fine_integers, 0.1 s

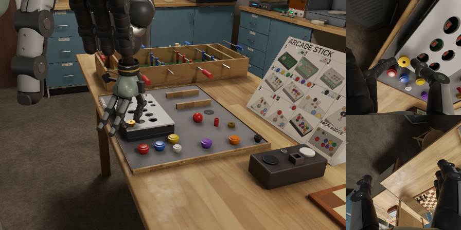R 493 -266 417, 0 0 -100, 0 100 0, 126, tips 0 -75 145, 23 74 147, 0 74 147, -23 74 147. L 347 249 78, 0 0 -100, 39 92 0, 28, tips 0 23 144, 23 -100 132, 0 -22 147, -23 -100 132. Base. Camera 655 -545 507, -20 88 -44, 97 23 2
49293,-26567,41703,-1,-31398,1,12610,0,-7531,14509,2303,7364,14674,0,7364,14674,-2303,7364,14674,34714,24859,7846,6197,30766,66,2775,0,2350,14445,2303,-9961,13183,0,-2195,14663,-2303,-9964,13180,0,0,0

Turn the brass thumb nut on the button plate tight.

49274,-26555,41719,-1,-31408,9,12610,0,-7528,14510,2303,7360,14675,0,7360,14675,-2303,7361,14675,34795,24866,7819,-1535,31377,94,2785,0,2400,14464,2303,-10202,12948,0,-2184,14656,-2303,-10205,12946,7,-9,-4
